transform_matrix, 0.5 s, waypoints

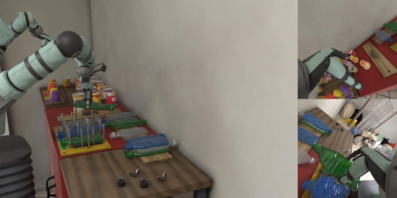R 419 -194 170, 7 5 -100, -52 -85 -8, 46, tips 13 -1 105, 12 78 106, 5 38 53. L 398 250 341, 0 0 -100, -100 0 0, 81, tips 13 10 103, 18 -89 104, 3 -90 105. Base. Camera -54 -1397 506, 52 82 -25, 84 -54 -2
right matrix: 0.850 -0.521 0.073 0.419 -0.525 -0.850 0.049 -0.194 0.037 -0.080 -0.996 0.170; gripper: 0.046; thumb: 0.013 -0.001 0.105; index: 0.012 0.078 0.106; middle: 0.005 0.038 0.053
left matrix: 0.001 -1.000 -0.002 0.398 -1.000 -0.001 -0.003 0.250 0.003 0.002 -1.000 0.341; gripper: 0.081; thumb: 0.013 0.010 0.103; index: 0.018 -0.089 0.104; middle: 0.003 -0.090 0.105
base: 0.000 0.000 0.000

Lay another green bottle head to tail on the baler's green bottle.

right matrix: 0.980 -0.200 0.003 0.384 -0.200 -0.980 -0.001 -0.220 0.003 0.000 -1.000 0.125; gripper: 0.031; thumb: 0.013 0.006 0.106; index: 0.013 0.071 0.107
left matrix: 0.001 -1.000 -0.001 0.398 -1.000 -0.001 -0.001 0.250 0.001 0.001 -1.000 0.341
